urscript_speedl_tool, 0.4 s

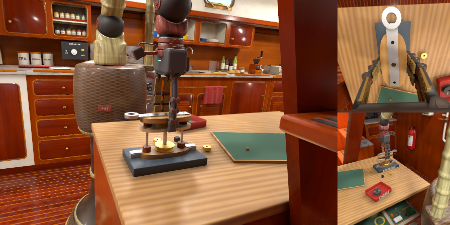R 3 169 575, 0 100 0, -40 0 92, 59. Base. Camera 285, 1 25 97, 100 -6 0

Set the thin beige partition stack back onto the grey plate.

speedl(in_tool([0.001, 0.002, 0.031, 0.00, 0.00, 0.00]), a=5)
rq_move(160)
set_base([0.000, 0.000, 0.000])
